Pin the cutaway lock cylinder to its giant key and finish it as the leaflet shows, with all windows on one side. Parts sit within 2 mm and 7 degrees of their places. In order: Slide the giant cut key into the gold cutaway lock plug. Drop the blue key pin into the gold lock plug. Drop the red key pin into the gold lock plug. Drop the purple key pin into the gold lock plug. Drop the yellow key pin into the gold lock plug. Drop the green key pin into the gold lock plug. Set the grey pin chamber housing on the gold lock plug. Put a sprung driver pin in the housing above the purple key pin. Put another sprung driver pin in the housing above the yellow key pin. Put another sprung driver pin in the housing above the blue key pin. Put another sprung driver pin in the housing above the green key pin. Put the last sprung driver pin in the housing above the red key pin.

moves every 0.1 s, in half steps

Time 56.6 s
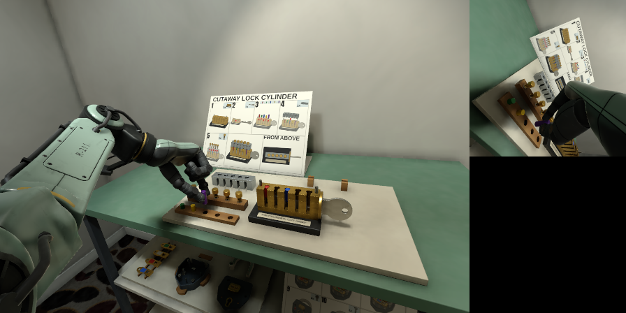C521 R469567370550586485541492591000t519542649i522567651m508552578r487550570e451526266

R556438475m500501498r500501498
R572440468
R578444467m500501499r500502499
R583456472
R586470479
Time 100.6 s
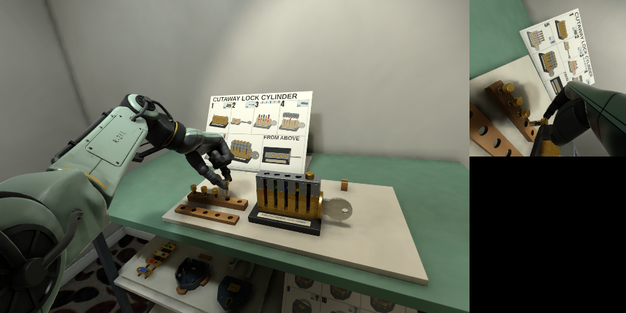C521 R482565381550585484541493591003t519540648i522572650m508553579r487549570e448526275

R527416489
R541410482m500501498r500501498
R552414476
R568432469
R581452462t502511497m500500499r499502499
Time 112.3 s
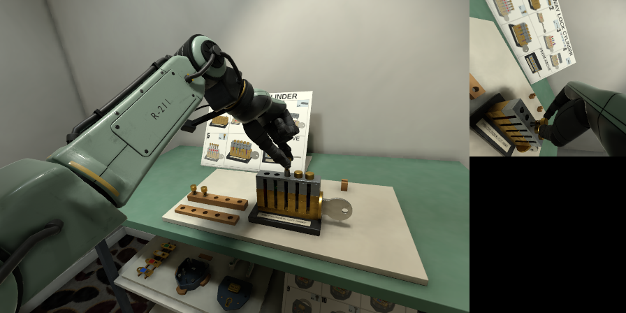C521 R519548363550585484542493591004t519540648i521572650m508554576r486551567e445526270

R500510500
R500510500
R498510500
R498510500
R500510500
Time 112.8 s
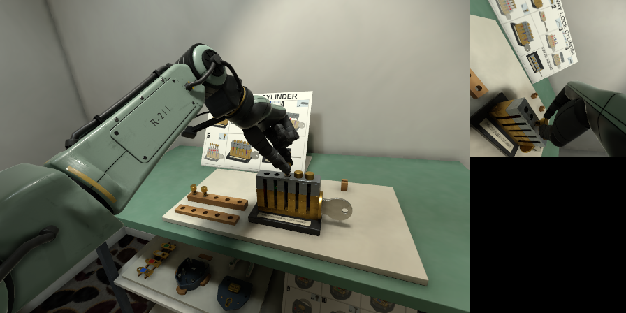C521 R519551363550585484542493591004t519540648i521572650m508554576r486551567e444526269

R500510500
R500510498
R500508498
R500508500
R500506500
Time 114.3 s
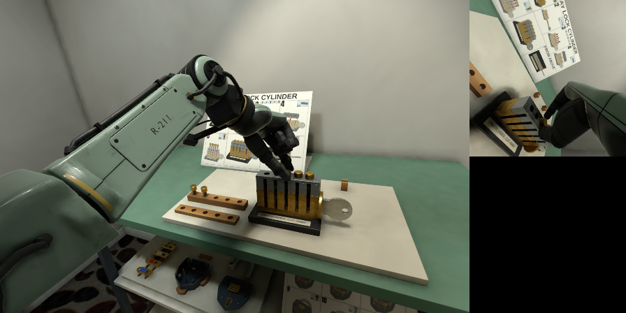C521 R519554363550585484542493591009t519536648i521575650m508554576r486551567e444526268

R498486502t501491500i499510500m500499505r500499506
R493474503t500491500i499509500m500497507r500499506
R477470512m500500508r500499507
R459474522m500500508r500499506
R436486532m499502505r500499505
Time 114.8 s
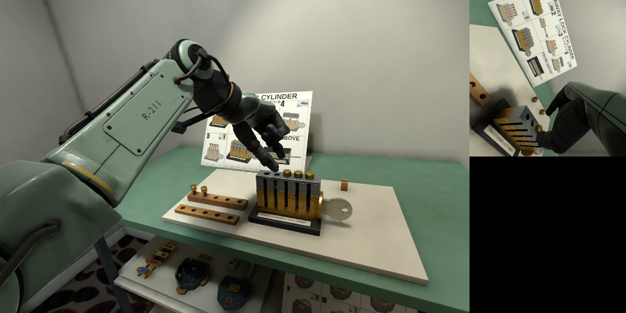C521 R512548366550585484542493591023t519526648i520586650m508552587r487549578e445526269

R420496543m499500503
R413506545m500500502
R411514543m500500501
R414524541
R416532540
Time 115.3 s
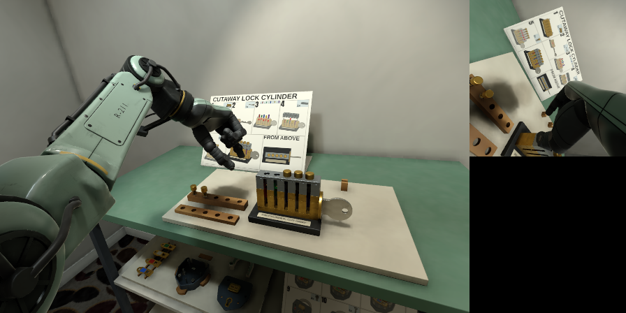C521 R488552378550585484542493591024t519526648i520586650m508552589r487549580e448526275

R417540538
R419544538
R426546534
R435544529500498500500
R455544519
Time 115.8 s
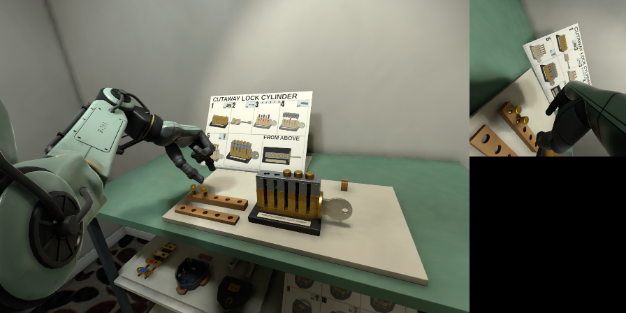C521 R467564388551584484541492591024t519526648i520586650m508552589r487549580e447526283

R478540510
R493528505
R500514502
R500506500
hold
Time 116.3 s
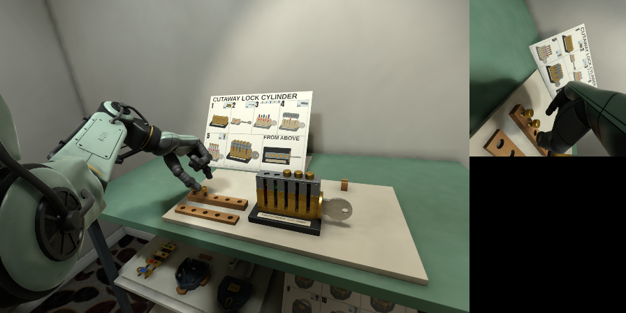C521 R466569388551585484541493591024t519526648i520586650m508552589r487549580e446526285

hold
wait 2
R500508498500500502500t500503500i500496500
R500516500t500504500i500494500
R500520500t500504500i500494500
R498522500t500504500i500494500
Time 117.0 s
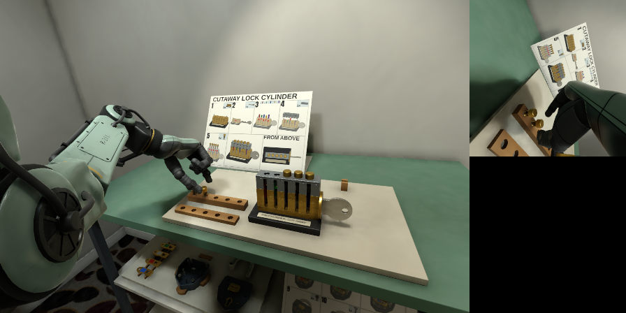C521 R466572388550585484541493591018t519530648i520581650m508552589r487549580e447526284

R498516500t500503500i501494500
R500508500t500503500i501494500
Rt500504500i501494500
Rt500504500i500494500
R500500500t500504500i500494500
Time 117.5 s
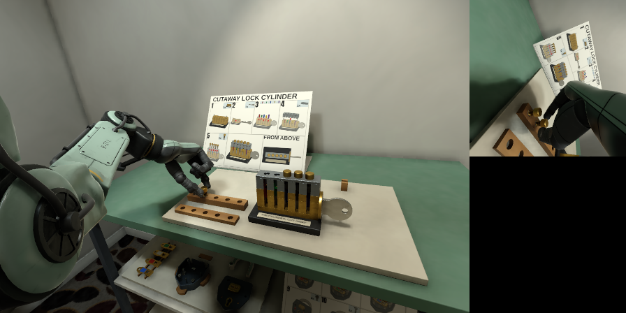C521 R465575388550585484541493591008t519535648i521572651m508552589r487549580e447526284

Rt500504500i501494500
Rt500501500i500497499
Rt501505498i501493497m500500498r500500499
Rt501510497i502490496m500500496r500500496
Rt501512497i502489496
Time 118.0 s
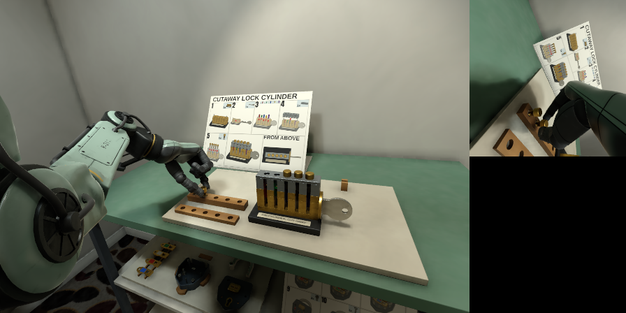C521 R465575388550585484541493591005t519536648i522569650m508552587r487549578e447526284

Rm500500496r500500496
R500498500m500500496r500500497
R500488500m500500496r500500497
R500474500m500500496r500501497
R500464500
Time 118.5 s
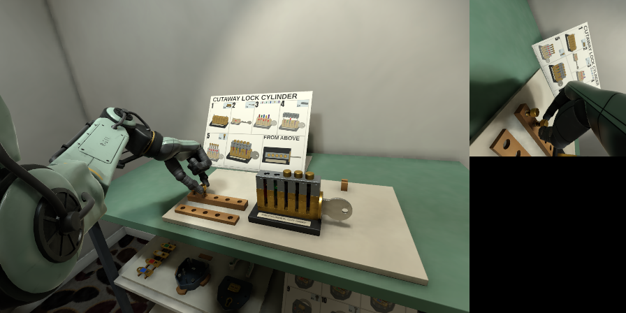C521 R465573388550585484541493591005t519537648i522568650m508552582r487549573e447526284

R502454498t502511497m500500496r500501497
R520440492
R541432482m500501497r500501497
R563434470
R577440463
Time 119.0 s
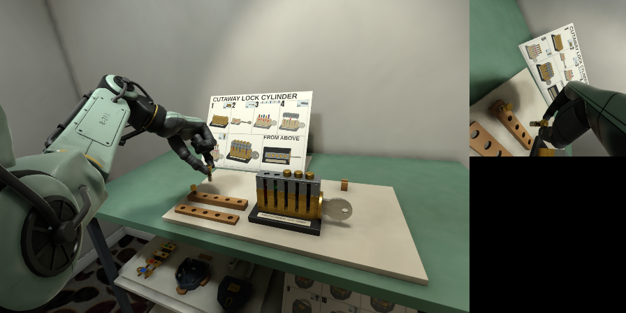C521 R474556384549585484541493591005t519537648i522568650m508553576r487551568e448526281

R583440462
R585444462
R588454459
R591466455
R589482455
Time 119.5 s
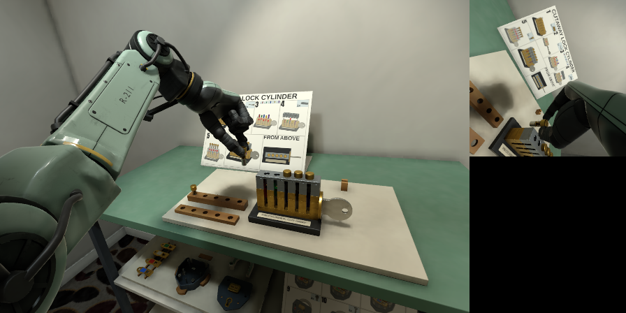C521 R498542373549586484541494591005t519537648i522568650m508554576r487551568e448526275

R583496456
R562510466
R541516480
R518518491t503511497i501490497r500501499
R504516499
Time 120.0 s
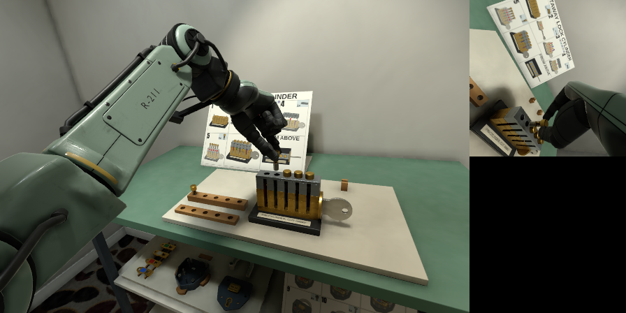C521 R513544365549585484541493591005t519537648i522568650m508554576r487551568e446526271

hold
R500502500
hold
hold
hold
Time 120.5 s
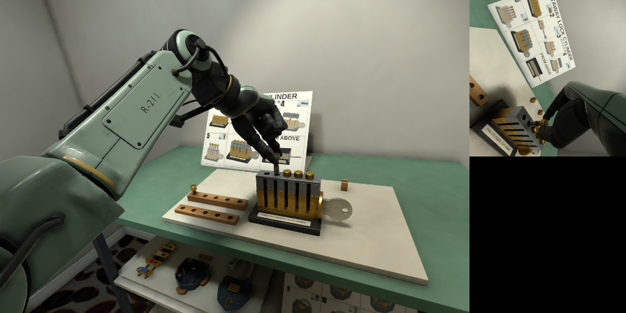C521 R513545365550585484541493591005t520537648i521569650m508554576r487552567e446526270

R500502500
R500506500
R500508500
R500510500
R500510500
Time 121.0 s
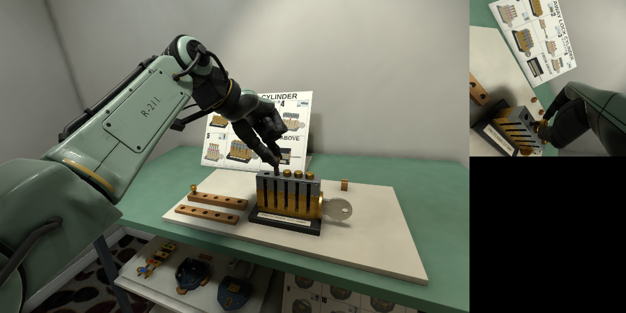C521 R513547365550585484541493591005t520537648i521569650m508554576r487552567e445526270

R500510500
R500510500
R502510500
R502510500
R500510500
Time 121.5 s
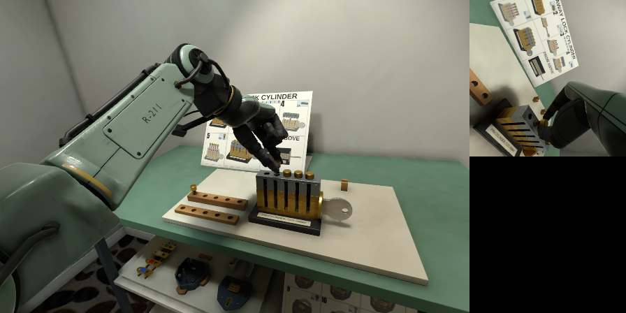C521 R514550365550585484541493591005t520537648i521569650m508554576r487552567e445526269

R500510500
R500510502
R500508502
R500508500
R500510500
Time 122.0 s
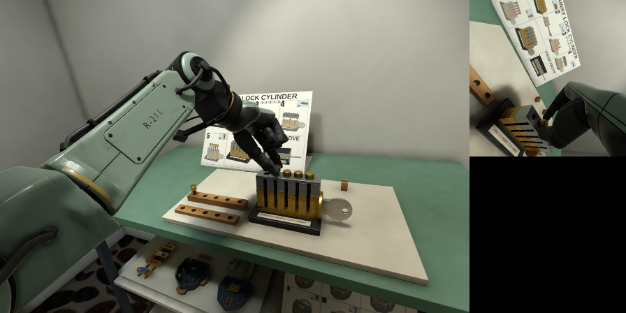C521 R514553365550585484541493591005t520537648i521569650m508554576r487552567e445526269

R500510500
R500506500
hold
hold
R500502500t501505499i501494498
Rt499500500i500499500
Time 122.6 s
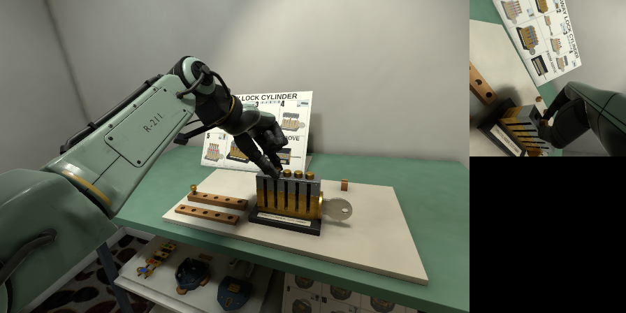C521 R514555365550585484541493591006t520537648i521569650m508554576r487552567e445526268

R500502500t500499500i500501500
hold
Rt501500500i500501500
Rt501499500i500501500
Rt500495500i499505500m500500501r500500501
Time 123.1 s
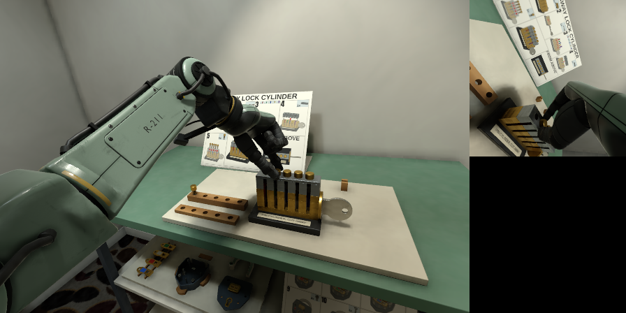C521 R514555366550585484541493591009t520535648i521571651m508554576r487552567e445526268

R500498500t500490500i498512499m500499506r500498506
R498486502t500488500i498513499m500499505
R493472503t500493500i499510500m500499509r500499506
R477470512t500498500r500499506
R456474524t500501500m500500506r500499506
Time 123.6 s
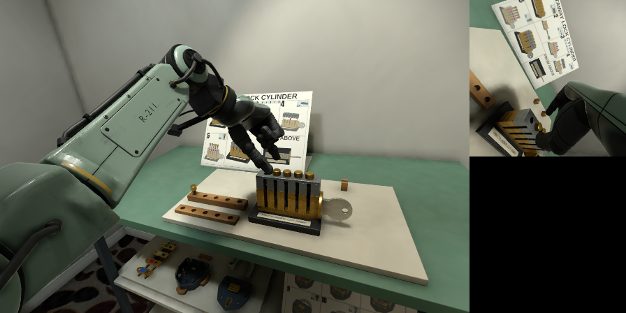C521 R510549367550585484541493591026t520524648i520586650m508552587r487549577e445526269

R432488535t500502500r500499504
R416500542
R411512543
R411520543
R412530541
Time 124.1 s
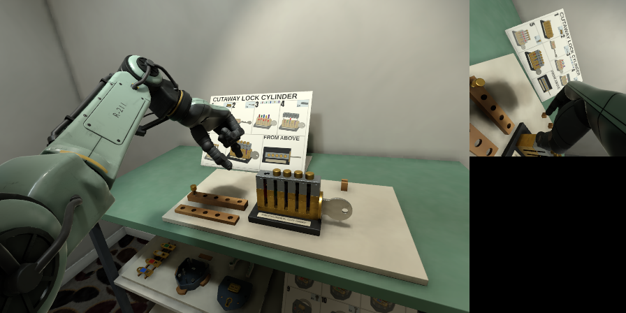C521 R486551379550585484541493591025t520525648i520587650m508552589r487548579e448526275

R412534539m500500501
R412536539
R414536540
R419538536
R428538534
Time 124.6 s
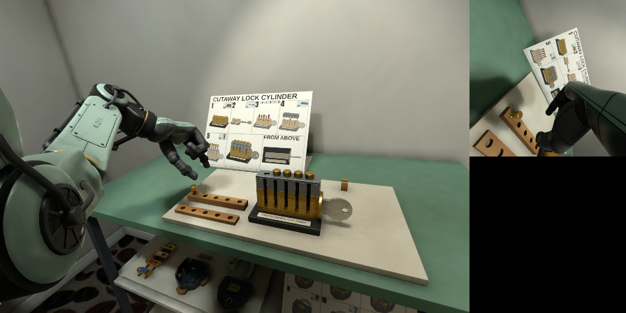C521 R463562389551585484541493591025t520525648i520587650m508552589r487548579e446526286

R450540522
R475540511
R491530502
R498516500
R500506500500500500500
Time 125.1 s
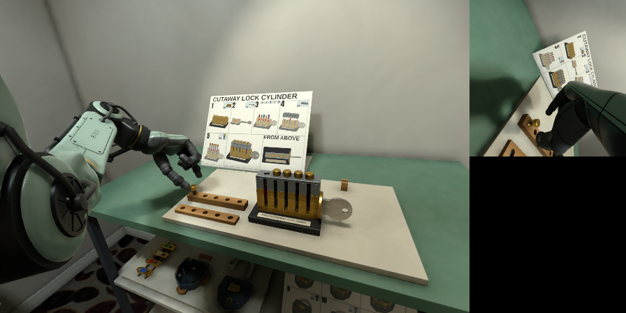C521 R457569392550585484541493591025t520525648i520587650m508552589r487548579e444525290

hold
hold
hold
hold
R500508500t499503500i500495500
R500516502t499504500i500494500
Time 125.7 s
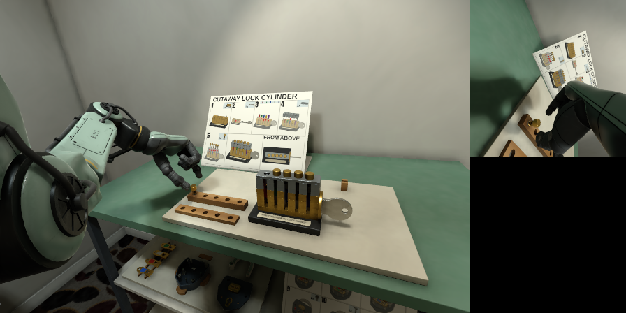C521 R457570392550585484541493591025t520525648i520586650m508552589r487548579e444525290

R498520502t500504500i501494500
R498520500t500504500i501494500
R500516500t500503500i501494500
Rt500503500i500494500
R500502500t500504500i500494500
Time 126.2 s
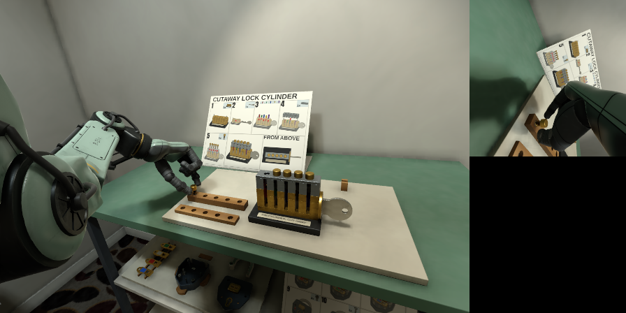C521 R457575392550585483541493591013t520532648i521576650m508552590r487548579e444525290

Rt500504500i501494500
Rt500504500i501494500
Rt500504500i501494500
Rt500501500i500497499
Rt501505499i501494498m500500499r500500499
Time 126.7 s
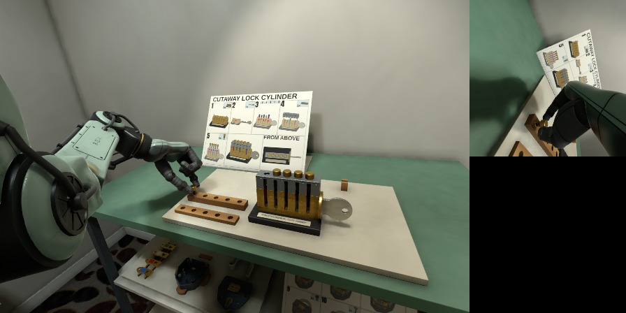C521 R457575392550585484541493591006t520535649i522569651m508552590r487548579e444525290

Rt501509497i502490496m500500496r500500496
Rt501512497i502489496
Rm500500496r500500496
Rt501512497i502488496m500500496r500500497
Rm500500496r500500497
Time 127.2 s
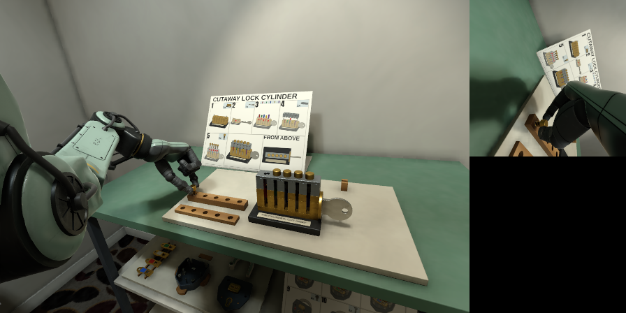C521 R457575392550585483541493591005t520536648i522568650m508552584r487549574e444525290

Ri501488496m500500496r500501497
R500490500
R500478500m500500496r500501497
R500468500
R502462498m500501497r500501497
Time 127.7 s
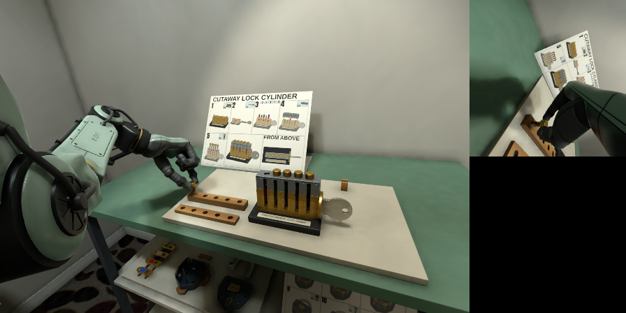C521 R457570392550585484541493591005t519536648i522568650m508552578r487550569e444525290

R511450494
R527440489
R552442478
R570450467
R579456463
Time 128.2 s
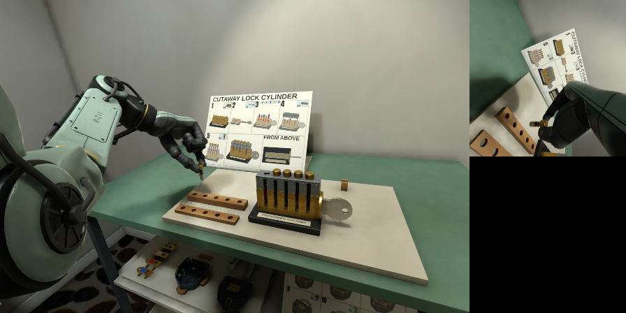C521 R468556387550585484541493591005t519536648i522568650m508553577r487551568e447526285

R583456462
R583454464
R581456464
R582462460
R584468458
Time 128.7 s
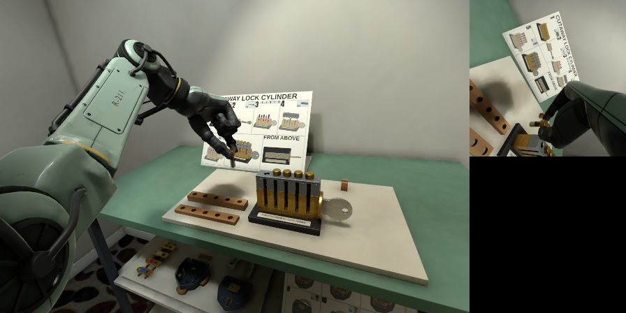C521 R491544377550585484541493591005t519536648i522568650m508553577r487551568e448526277

R580482459
R569494463
R550508474
R530518484
R512518492
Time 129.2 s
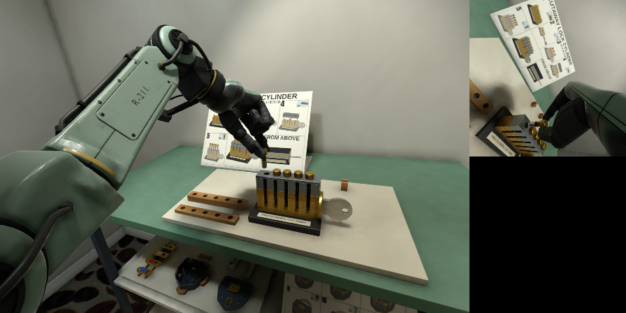C521 R507543368550585484541493591005t519536648i522568650m508553577r487551568e447526272

R502514498
hold
hold
hold
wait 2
R500502500
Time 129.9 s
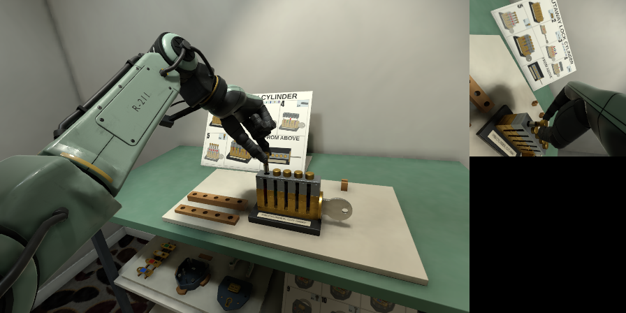C521 R508545368550585484541493591005t519536648i522568650m508553577r487551568e446526271

R500506500
R502510500
R502510500
R500510500
R500510500
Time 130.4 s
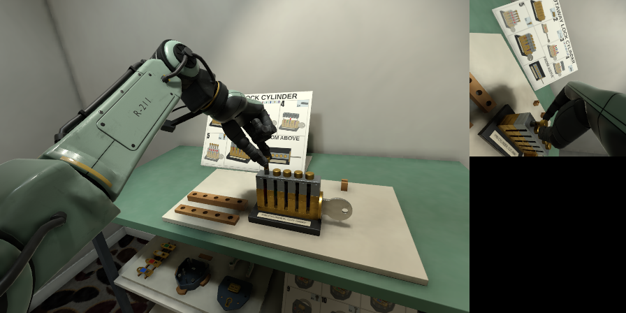C521 R508548368550585483541493591005t519536648i522568650m508553577r487551568e446526270

R500510500
R500510500
R500510500
R500508500
R500508500
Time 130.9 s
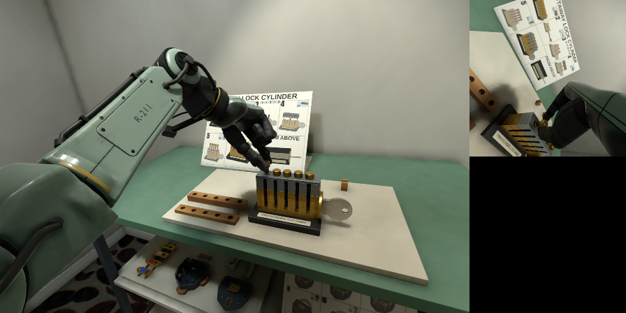C521 R508551368550585483541493591005t519536648i522568650m508553577r487551568e446526269

R500510500
R500510500
R500510500
R500510500
R500508500
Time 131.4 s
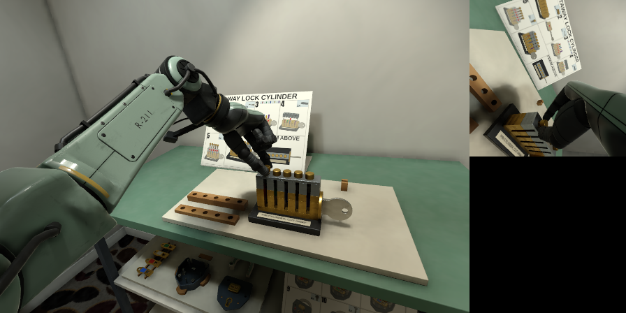C521 R508554368550585483541493591005t519536648i522568650m508553577r487551568e446526269

R500506500
hold
Rt503512497i502489497m500501499r500501500
hold
hold
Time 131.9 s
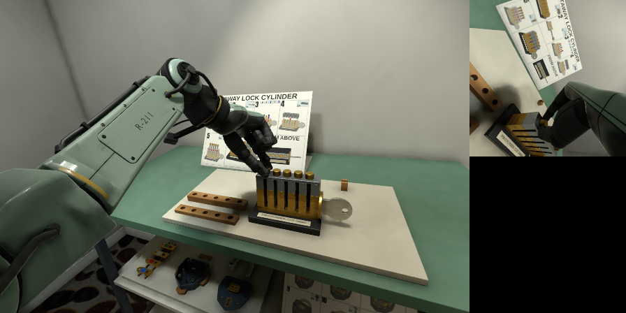C521 R508554368550585483541493591006t520536648i522568651m508554576r487551567e446526268

R500502500t501506499i501494498
Rt499500500i500500499m500499501r500499500
Rt499499500
Ri499500500
Rt500499500i500501500
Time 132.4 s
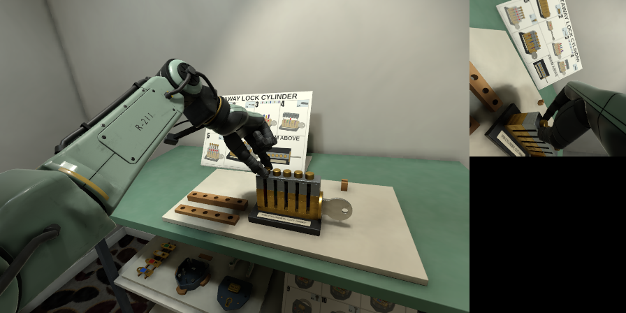C521 R508555368550585483541493591008t520535649i521570651m508553577r487551568e446526268

Rt500499500i500501500
Rt500495500i499505500r500500501
R500498500t500492500i498511500m500501504r500499506
R500488500t500490500i498513500m500499505r500497507
R500472500t500490500i499513500m500499509r500498508
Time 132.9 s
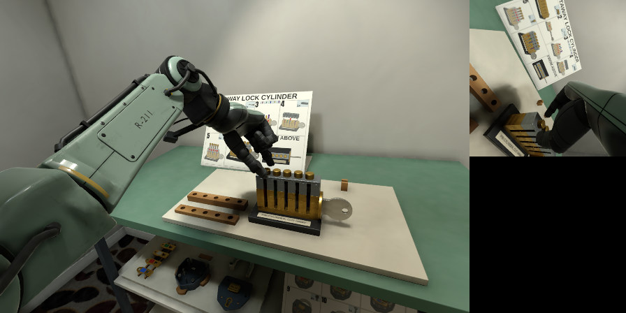C521 R508552368550585484541493591024t520525649i520583650m508553581r487548574e446526269

R502448500t500491500i499510500r500500506
R505426503t500495500m500500506
R507420504t500499500r500500502
R509424504t500502500m500500502
R509438504r500500501
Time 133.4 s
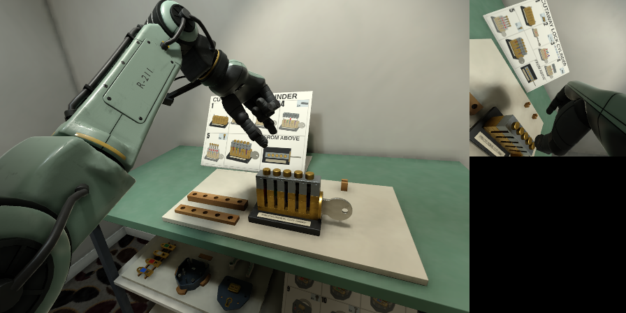C521 R509535369550585484541493591033t519520649i519591651m508552589r487548579e448526276

R508454502t500502500
R506472501
R502486500
hold
hold
